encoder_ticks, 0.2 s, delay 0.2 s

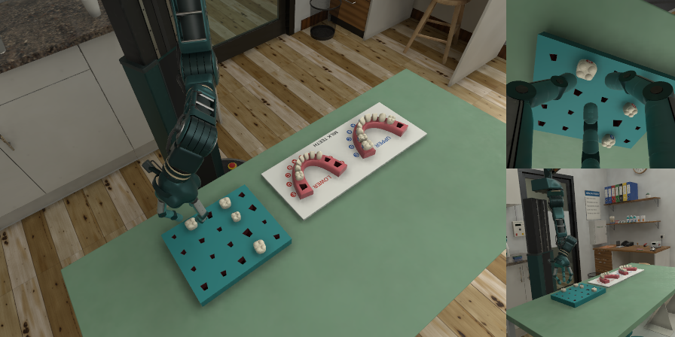R joints 50 20 84 -37 -90 -113, 305 -376 93, 0 1 -100, 53 85 1, 38, tips 0 -27 153, 24 14 153, -23 14 153. Torso joints 806. Base. Camera 702 -605 776, -39 48 -78, 83 56 -7
2621,2277,3009,1625,1021,758,38,0,-27,153,24,14,153,-23,14,153,806,0,0,2048

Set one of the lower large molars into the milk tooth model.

2631,2276,2996,1624,1041,759,38,0,-27,153,24,14,153,-23,13,153,806,0,0,2048
